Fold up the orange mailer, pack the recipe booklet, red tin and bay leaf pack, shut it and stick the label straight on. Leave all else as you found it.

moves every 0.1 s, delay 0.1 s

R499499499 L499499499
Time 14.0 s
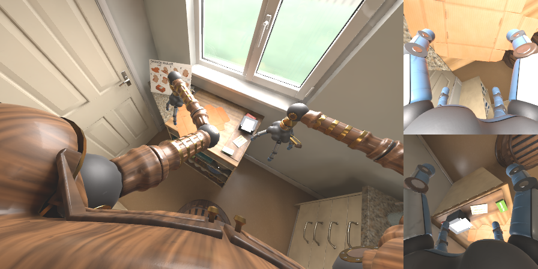C557 R604683351500600500405500530195t500390679i609500679m500609679r391500679e658590264 L458689423500600500595500470196t500610679i610500679m500390679r390500679e503628328

hold
L499500499
L498500499500501499500
L498500499500502499500
L498500500501503499500
L498500500501503499500
L498501499501504499500
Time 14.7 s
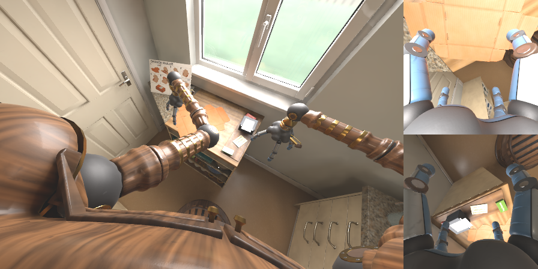C557 R604683351500600500405500530195t500390679i609500679m500609679r391500679e658590264 L458690423501600501594499466196t500610679i610500679m500390679r390500679e502628328

L498501499501505498500
L498501499501506498500
L497501500501506498500
L497501500502507498500
L497501500502508498500
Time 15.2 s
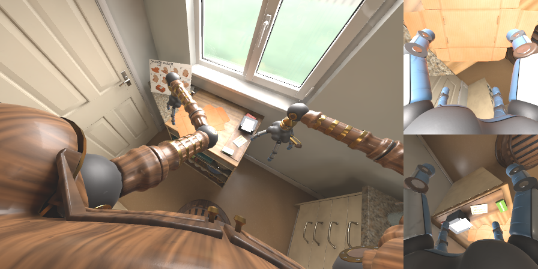C557 R604683351500600500405500530195t500390679i609500679m500609679r391500679e657590264 L458691423505600503589497455196t500610679i610500679m500390679r390500679e501630328

L496501499502508498500
L496501500502509497500
L497501500503510497500
L497501500503511497500
L496501500503511497500
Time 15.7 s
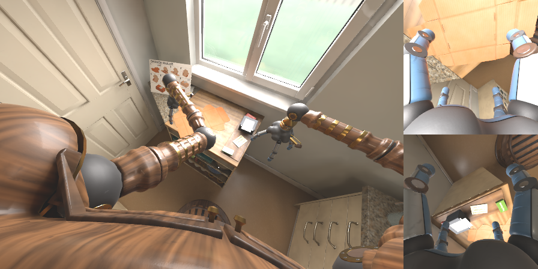C557 R604683351500600500405500530195t500390679i609500679m500609679r391500679e658590264 L457691424510599506579496439196t500610679i610500679m500390679r390500679e498632328

L496501500504512497500
L497500500504513497500
L496500500505513497500
L495501500505514497500
L495501499505515497500
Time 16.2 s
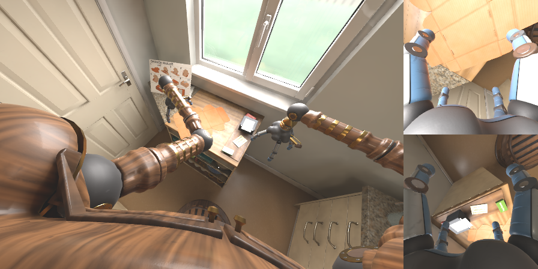C557 R604683351500600500405500530195t500390679i609500679m500609679r391500679e658590264 L456692425517598510562498421196t500610679i610500679m500390679r390500679e494636327

L496499500506515497500
L496499500507516497500e493504500
L495499500507516498500e493504501
L495498500508517498500e492505500
L496498500508518498500e491506500
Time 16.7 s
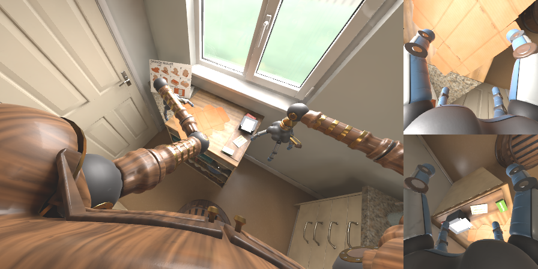C557 R604683351500600500405500530195t500390679i609500679m500609679r391500679e658591264 L454691425525596516534507406196t500610679i610500679m500390679r390500679e491639326

L495498499509518498500e491506499
L495498499510518498500e490507499
L495496500510519498500e490507499
L495496499511519499500e490507499
L495495499512519500500e490507498
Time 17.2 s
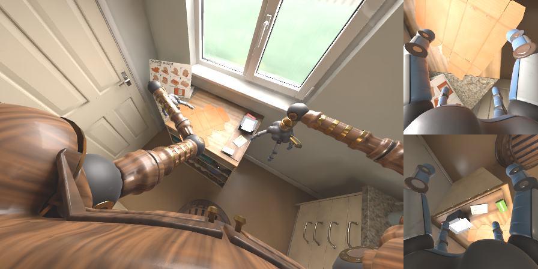C557 R604683351500600500405500530195t500390679i609500679m500609679r391500679e658590264 L453690426534591523500524403196t500610679i610500679m500390679r390500679e486644324

L495494499513520500500e489507498
L495493500513521500500e488507498
L496491501515522501500e487507498
L497488502517523502500e485509497
L500483505519524502500e481511497
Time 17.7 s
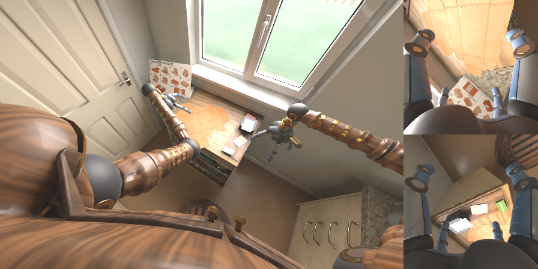C557 R604683351500600500405500530195t500390679i609500679m500609679r391500679e658591264 L452685427543585531461548422196t500610679i610500679m500390679r390500679e479649321

L506480509518522502500e477511497
L512479511514517500500e478509498
L518483511508510499500e480507499
L522487510504505498500e482506499
L525490508502503498500e484505499
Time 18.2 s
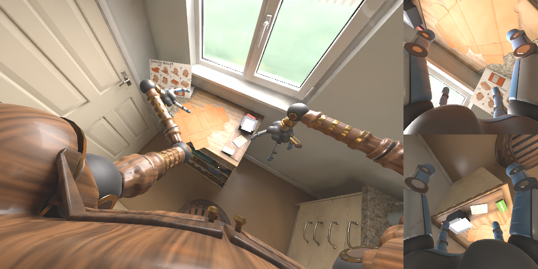C557 R604683351500600500405500530195t500390679i609500679m500609679r391500679e658591264 L460675433551579535441561447196t500610679i610500679m500390679r390500679e468654320

L526494504500503497500e485505498
L528496501499503497500e485505498
L529499499498503497500e485506497
L529501497498502496500e485505497
L528503495497501495500e485505497
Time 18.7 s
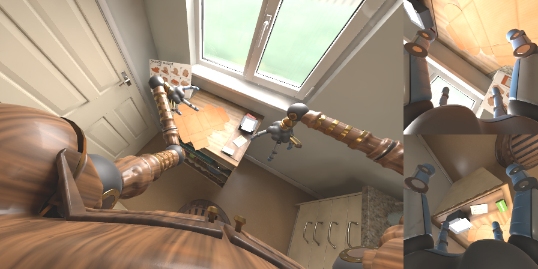C557 R604683351500600500405500530195t500390679i609500679m500609679r391500679e658590264 L476674433556578530441562449196t500610679i610500679m500390679r390500679e460657318

L527502494495500494500e485504498
L523501494494498494500e484502500
L519498496494496493500e483501501
L514495498493495492500e483500503
L510493500492494492500e482499506
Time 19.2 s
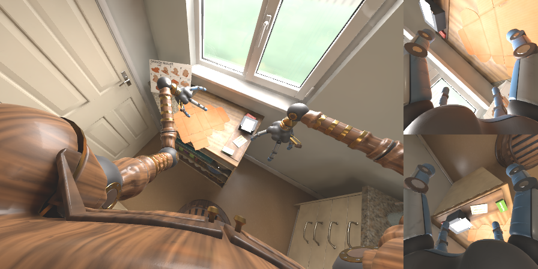C557 R604683351500600500405500530195t500390679i609500679m500609679r391500679e658591264 L489674431563574524450562440196t500610679i610500679m500390679r390500679e451659317

L507491501492493493500e482497507
L505489502493493494500e482496507
L505487503495494495500e482495508
L506486502496496497500e482494510
L507486501498499499500e483493511
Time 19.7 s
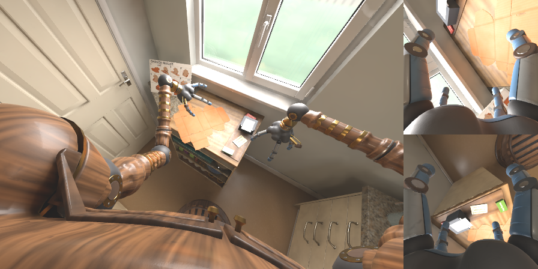C557 R604683351500600500405500530195t500390679i609500679m500609679r391500679e658591264 L494668432566571522463558427196t500610679i610500679m500390679r390500679e442658320

L507488500499501502500e484492512
L508490499500502504500e484491512
L508491498502503505500e484491512
L507493497502504505500e484491511
L505495496501504505500e484490511
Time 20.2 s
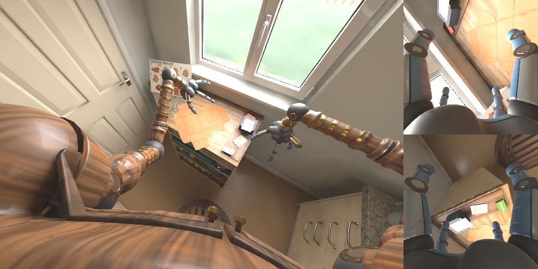C557 R604683351500600500405500530195t500390679i609500679m500609679r391500679e658590264 L498663432561576521456555429196t500610679i610500679m500390679r390500679e433654325

L504498495501503506500e484489511
L503499494501503506500e483490510
L502500494500503506500e483489511
L501500494500502506500e482487512
L499500495500502506500e481486512
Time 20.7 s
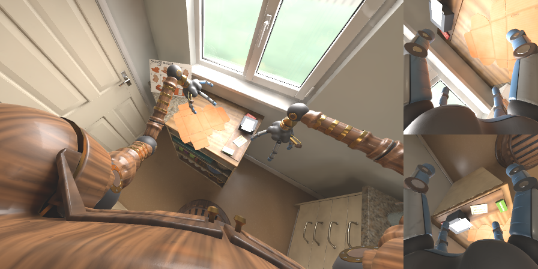C557 R604683351500600500405500530195t500390679i609500679m500609679r391500679e658590264 L500664429553583519446550432196t500610679i610500679m500390679r390500679e423649329

L498500495500501505500e481485512
L496500495499501505500e480483513
L494501496498500505500e480481514
L493502496498499505500e480480513
L491503496498499506500e479480512
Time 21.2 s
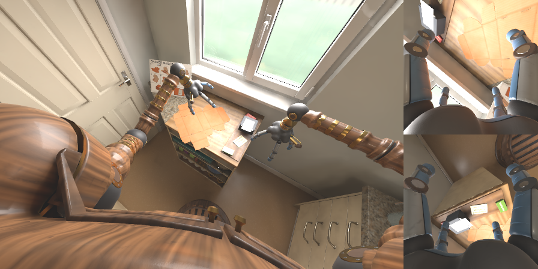C557 R604683351500600500405500530195t500390679i609500679m500609679r391500679e658591264 L498665427544588517441543432196t500610679i610500679m500390679r390500679e412641334

R499499499 L488504495498498506500e479479512
L486506494498498506500e479480510
L484508494497498505500e480480509
L483510493497497505500e481480508
L481511493497497506500e482480507
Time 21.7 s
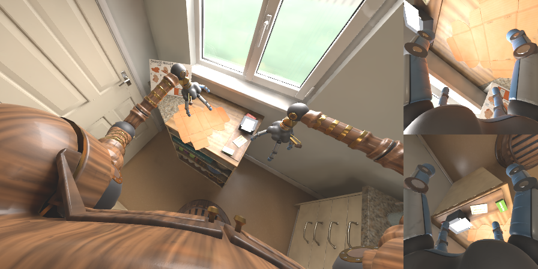C557 R604683351500600500405500530195t500390679i609500679m500609679r391500679e658590264 L490670425533593516440533427196t500610679i610500679m500390679r390500679e399631338

L479511492496497506500e483481506
L478512491496497506500e483482505
L477513491496497505500e484482504
L476514491496496505500e485483503
L476513490496496506500e486483502
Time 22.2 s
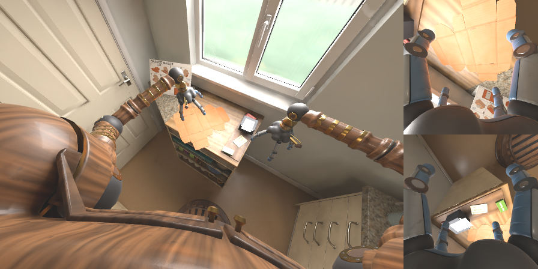C557 R604683351500600500405500530195t500390679i609500679m500609679r391500679e658590264 L478678420522597511442522421196t500610679i610500679m500390679r390500679e389622339

L476513490497496506500e487484502
L476513490497496505500e488485502
L475512490496496505500e489487501
L476511490496497505500e490487501
L477511490497497504500e491488501
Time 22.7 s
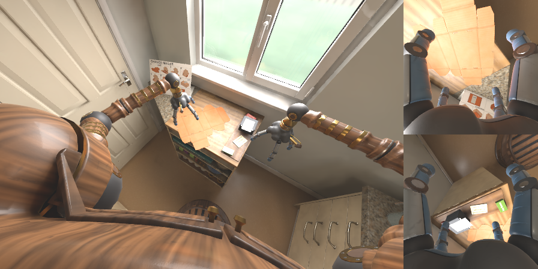C557 R604683351500600500405500530195t500390679i609500679m500609679r391500679e658591264 L464685416511599507447512416196t500610679i610500679m500390679r390500679e381615338

L479510490497497504500e492490500
L479509491497496504500e493490501
L481508491498497504500e494490501
L483507492498497503500e495491501
L484506492498497503500e496493501
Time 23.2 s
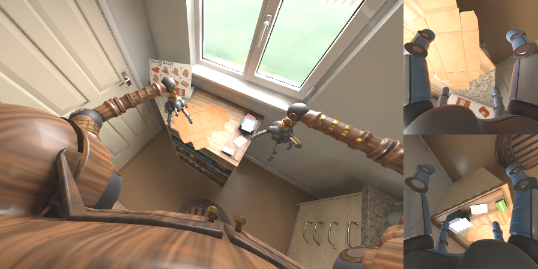C557 R604683351500600500405500530195t500390679i609500679m500609679r391500679e658591264 L453691411504600503451505413196t500610679i610500679m500390679r390500679e375610337

L485505493498498503500e497494501
L488504494498498502500e498495501
L491503495e499496502
L493502495499499501500e500497502
L494501496e501497502
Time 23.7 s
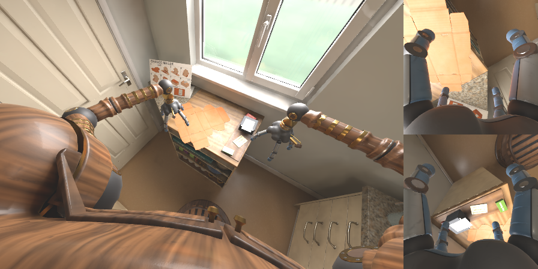C557 R604683351500600500405500530195t500390679i609500679m500609679r391500679e658590264 L447693408501600500454501411196t500610679i610500679m500390679r390500679e372607336

L496500497500499501500
L499500498
hold
hold
hold
hold
